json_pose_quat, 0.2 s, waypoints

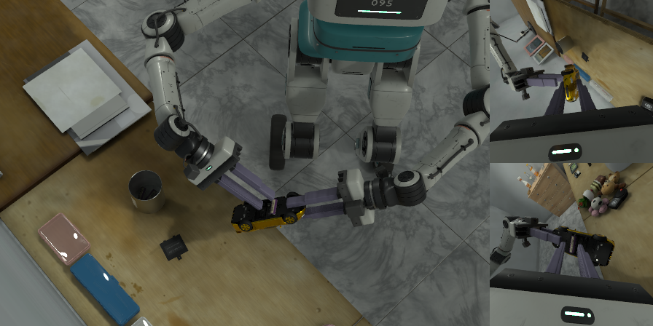R 578 -250 246, 32 78 -54, 26 -62 -74, 31. L 593 -178 235, 6 -92 -39, 40 39 -83, 28. Camera 1215 -263 1732, -44 -2 -90, -5 100 0
{"right": {"position": [0.578, -0.250, 0.246], "rotation": [0.434, -0.876, -0.047, -0.204], "gripper": 0.031}, "left": {"position": [0.593, -0.178, 0.235], "rotation": [0.138, 0.153, 0.821, -0.533], "gripper": 0.028}}

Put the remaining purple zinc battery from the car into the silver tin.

{"right": {"position": [0.580, -0.250, 0.241], "rotation": [0.456, -0.865, -0.051, -0.203], "gripper": 0.025}, "left": {"rotation": [0.138, 0.152, 0.820, -0.534], "gripper": 0.000}}
